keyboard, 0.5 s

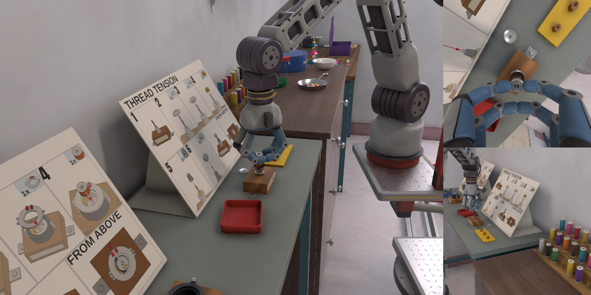R 70 407 805, 0 100 1, 95 0 30, 16, tips 18 -16 130, 18 16 130, -18 6 128, -18 -6 128. Base. Camera 484, -3 41 91, 100 7 0

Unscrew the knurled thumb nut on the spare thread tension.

> q1 x15
